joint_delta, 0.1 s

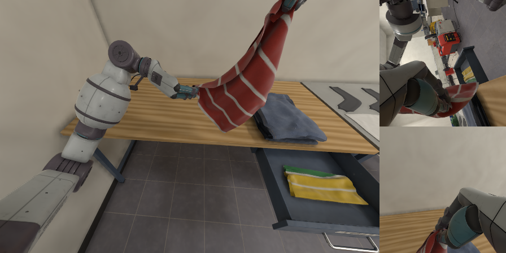R joints 6 128 62 126 78 -78 111, 650 -184 1335, 43 23 -87, 79 -56 24, 0, tips 19 43 154, 31 61 154, 6 64 156. L joints 76 31 -21 108 109 -83 -113, 681 37 1075, 48 -76 -43, 85 53 0, 0, tips 21 -51 154, 35 -63 155, 5 -63 155. Torso joints 377. Base. Head 5 45. Camera 235 8 1329, 70 6 -71, 9 -100 0

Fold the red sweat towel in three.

R498496499502507503495500t506534486i497480491m501488494 L504506500502507490508500t504467486i494520491m501509495 B500500500
